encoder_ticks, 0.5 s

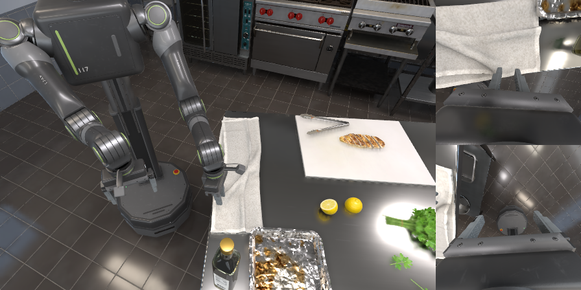R joints 54 -17 65 -6 -116 22, 600 8 195, 0 0 -100, 0 -100 0, 110. L joints 35 10 71 6 -94 59, 638 272 71, 19 8 -98, 80 -59 11, 27. Torso joints 890. Camera 1060 115 834, -64 23 -73, 35 94 -1
2657,1854,2787,1983,727,2302,110,2450,2163,2851,2111,976,2718,27,890

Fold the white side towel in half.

2658,1855,2785,1983,728,2302,110,2291,2255,3112,2203,802,2781,27,890
